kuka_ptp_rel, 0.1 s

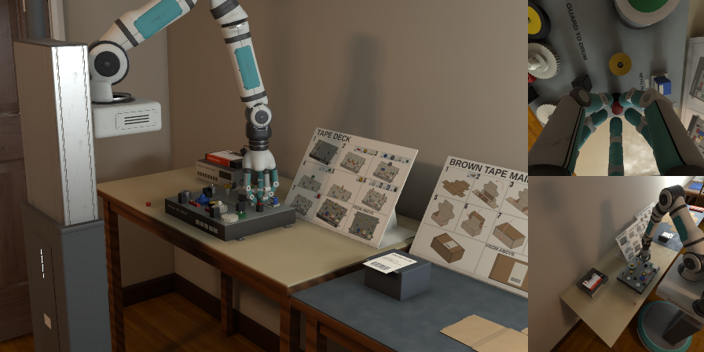R joints 24 46 119 0 15 41, 451 -173 896, 0 0 -100, 43 -90 0, 24, tips 0 -20 147, 19 -6 147, 12 16 146, -12 16 146, -19 -6 146. Torso joints 843. Base. Camera -733 -1685 1484, 60 75 -26, 78 -62 0

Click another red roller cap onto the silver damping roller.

PTP_REL {A1 -0.62, A2 -1.16, A3 1.19, A4 -0.02, A5 -0.03, A6 0.64}
GRIP(24.2)
